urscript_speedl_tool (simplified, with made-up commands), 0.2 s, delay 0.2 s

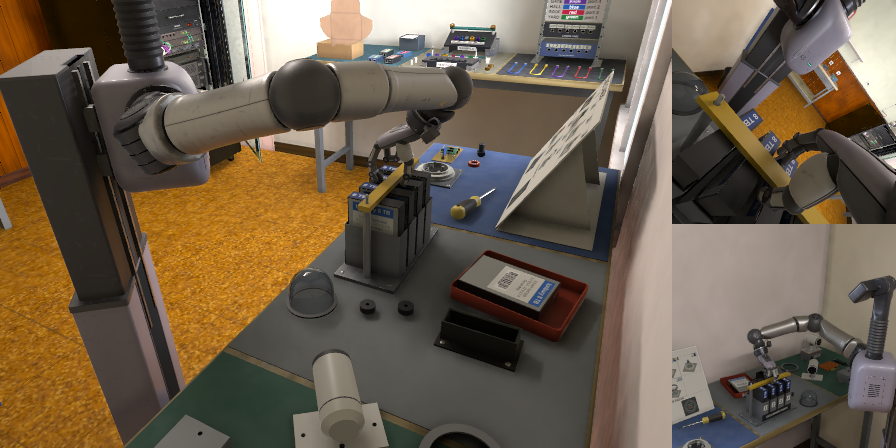R 91 387 842, 0 100 0, -87 0 48, 41, tips 12 13 105, 20 69 105, 5 65 105, -8 34 53. Base. Camera 554, -2 50 87, 100 3 0

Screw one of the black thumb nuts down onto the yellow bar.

speedl(in_tool([0.028, -0.023, -0.088, -0.01, 0.00, 0.35]), a=5)
rq_move(127)
set_thumb([0.000, 0.000, 0.000])
set_index([0.000, -0.005, 0.000])
set_middle([0.000, 0.000, 0.000])
set_ring([0.000, 0.000, 0.000])
set_base([0.000, 0.000, 0.00])
